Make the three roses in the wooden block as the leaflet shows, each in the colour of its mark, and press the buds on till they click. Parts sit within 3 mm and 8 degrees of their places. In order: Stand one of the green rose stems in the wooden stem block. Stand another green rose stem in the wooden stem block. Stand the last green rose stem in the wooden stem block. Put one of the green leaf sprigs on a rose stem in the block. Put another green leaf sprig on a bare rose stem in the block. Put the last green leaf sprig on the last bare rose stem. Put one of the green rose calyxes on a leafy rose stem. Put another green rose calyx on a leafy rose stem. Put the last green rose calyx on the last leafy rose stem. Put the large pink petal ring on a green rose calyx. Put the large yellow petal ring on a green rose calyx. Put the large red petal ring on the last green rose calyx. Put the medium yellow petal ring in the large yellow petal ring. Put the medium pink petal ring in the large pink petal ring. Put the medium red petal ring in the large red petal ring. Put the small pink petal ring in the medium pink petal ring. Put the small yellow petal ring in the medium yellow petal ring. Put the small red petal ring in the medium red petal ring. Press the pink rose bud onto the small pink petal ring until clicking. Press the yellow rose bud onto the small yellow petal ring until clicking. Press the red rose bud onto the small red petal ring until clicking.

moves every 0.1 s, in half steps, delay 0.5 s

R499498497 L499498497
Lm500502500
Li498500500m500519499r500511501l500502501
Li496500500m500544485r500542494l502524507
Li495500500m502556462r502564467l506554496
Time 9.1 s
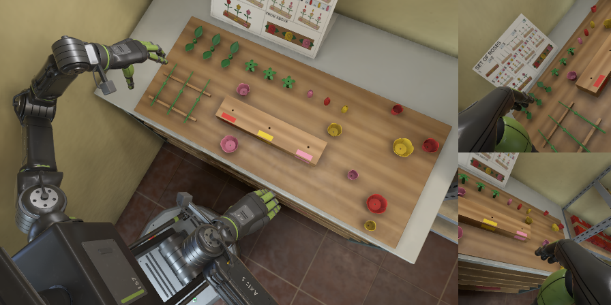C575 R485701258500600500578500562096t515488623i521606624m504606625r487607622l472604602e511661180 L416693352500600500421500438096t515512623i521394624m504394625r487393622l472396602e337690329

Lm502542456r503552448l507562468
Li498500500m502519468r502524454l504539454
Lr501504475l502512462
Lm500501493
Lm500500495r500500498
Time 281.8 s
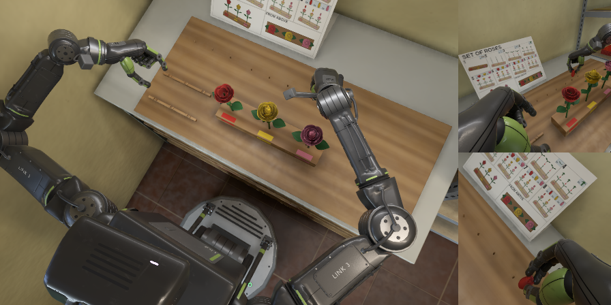C575 R528722344493600502517499599007t515533624i524558626m506553625r490542556l478542552e556673247 L423688348541584465427508432031t515485625i515421626m506456574r490460566l478461559e333671299

R420442490t502508498i498494498m500498499e467460527
R419442492t502507498i498495498
R419444492
R417448491i499494498
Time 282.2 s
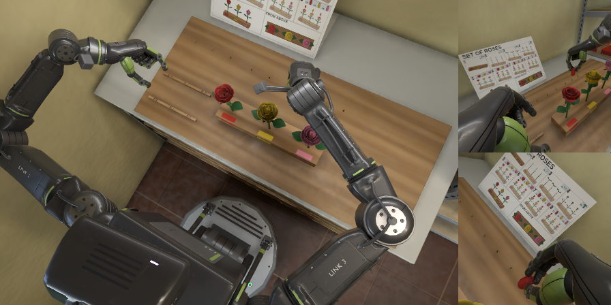C575 R512711343493600502517499599007t515533624i524557625m506553625r490543556l478542551e552665251 L423688348541584465427508432031t515485625i515421626m506456574r490460566l478461559e333671299

R415452491
R415458491
R424474490e448472526
R437490491
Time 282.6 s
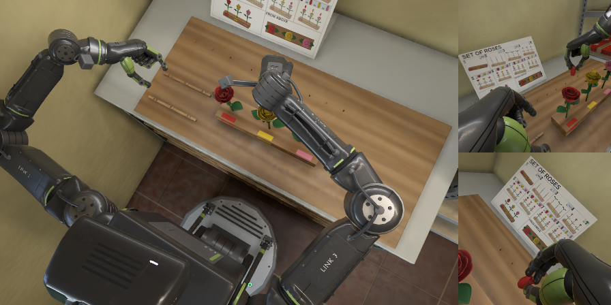C575 R494698341493600502517499599008t515533624i524558625m506553625r490543556l478542551e544657258 L423688348541584465427508432031t515485625i515421626m506456574r490460566l478461559e333671299

R461508495
R484520498
R497516497
hold
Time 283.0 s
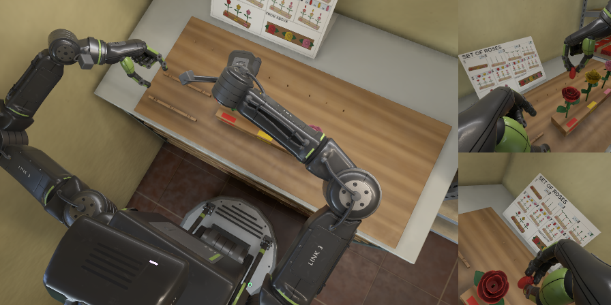C575 R474690340493600502517500599008t515533624i524558625m506553625r490543556l478542551e533650264 L423688348541584465427508432031t515485625i515421626m506456574r490460566l478461559e333671299

hold
Rm500499500
hold
hold
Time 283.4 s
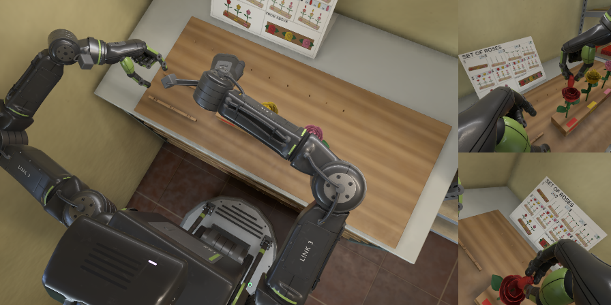C575 R470693340493600502517500599008t515533624i524558625m506553625r490543556l478542551e530651266 L424688348541584465427508432031t515485625i515421626m506456574r490460566l478461559e333671299

R495502496497500492500
R490506494495500487500
R490508494496500488500
R494508493
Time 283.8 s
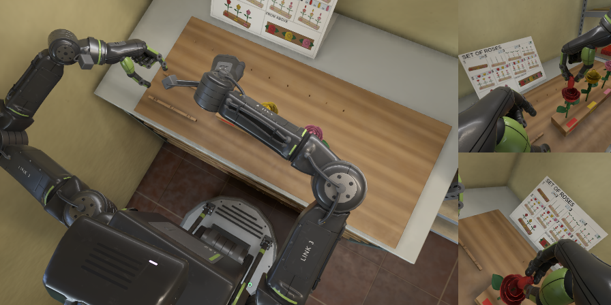C575 R470693340493600502517500599008t515533624i524558625m506553625r490543556l478542551e530651266 L423688348541584466427508432031t515485625i515421626m506456574r490460566l478461559e333671299

R500506496
R502508496
R502508496
R502508496
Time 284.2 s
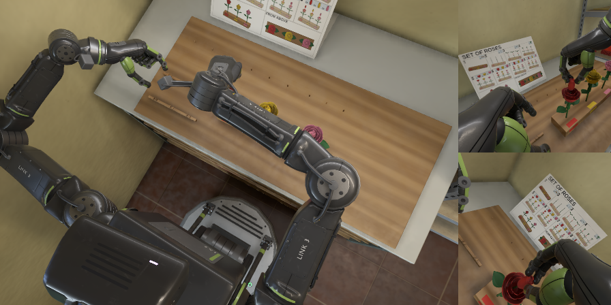C575 R468695339501600499517501599008t515533624i524558625m506553625r490543556l478542551e526650268 L423688348541584465427508432031t515485625i515421626m506456574r490460566l478461559e333671299

R501508498
R501508498
R500504496
R502500496
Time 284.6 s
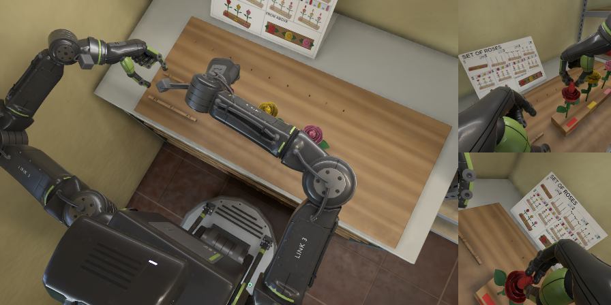C575 R468697339501600499517501599008t515533624i524558625m506553625r490543556l478542551e526651268 L424688348541585465427508432031t515485625i515421626m506456574r490460566l478461559e333671299

hold
hold
R503500499
R504504500i498493498
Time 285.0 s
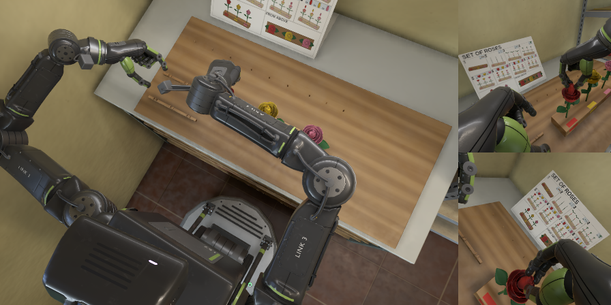C575 R468699339501600499517501599008t515533624i524558625m506553625r490543556l478542551e526652268 L423688348541584465427508432031t515485625i515421626m506456574r490460566l478461559e333671299

R505504498
R505504498
R505506498
R503508497
R502510496
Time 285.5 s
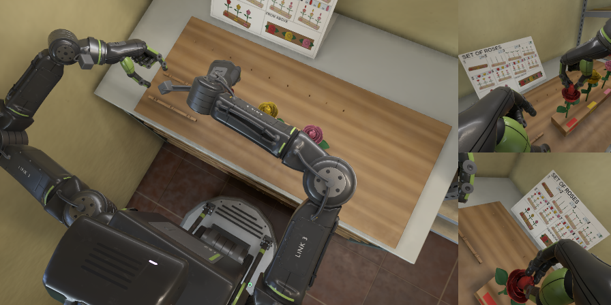C575 R469700339501600499517501599008t515533624i524558625m506553625r490543556l478542551e527653268 L423688348541584466427508432031t515485625i515421626m506456574r490460566l478461559e333671299

R502512496
R502516496t501509498
R502522496t501511497i499492497
R502524496t502512497m500498500
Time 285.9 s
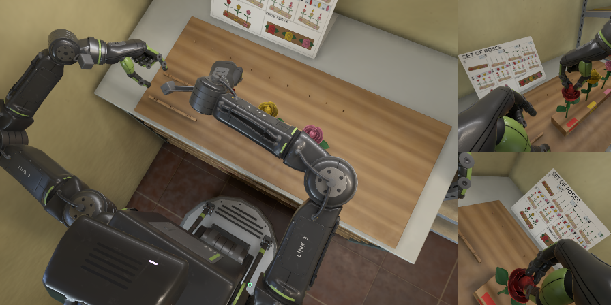C575 R470701339501600499517501599008t515533624i524558626m506553625r490543556l478542551e527654268 L423688348541584466427508432031t515485625i515421626m506456574r490460566l478461559e333671299

R502528496t501513496i499494498m499496498
hold
hold
Rt502514496
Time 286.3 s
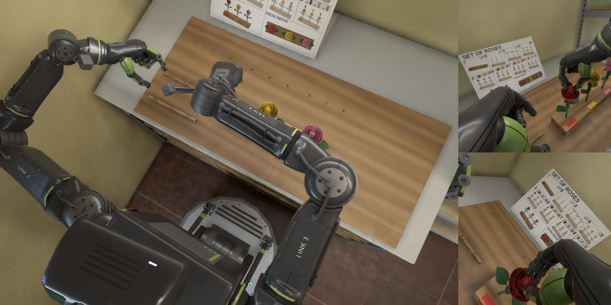C575 R469702339500600500517500599008t515533624i524557625m506553625r490543556l478542551e527654268 L423688347541585466427508432031t515485625i515421626m506456574r490460566l478461559e333671299

Rt502515495i498493498m500496498
R504526495t502516495
R504516495
R504506495
